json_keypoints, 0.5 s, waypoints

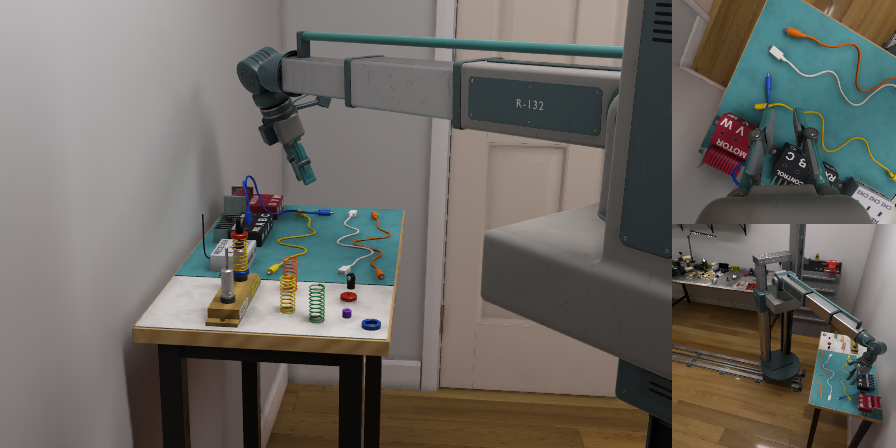R 876 -34 103, -8 -38 -92, -98 21 -1, 24. Base. Camera -562 971 550, 76 -57 -30, -60 -80 1
{"arm": {"points": [885.2, 11.3, 214.1, 897.3, -38.9, 103.6, 854.6, -29.6, 103.3]}, "base": [0.0, 0.0, 0.000]}

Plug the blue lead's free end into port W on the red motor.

{"arm": {"points": [914.1, 35.6, 139.0, 922.5, -54.1, 56.8, 879.3, -47.6, 56.8]}, "base": [-0.1, -0.1, 0.000]}
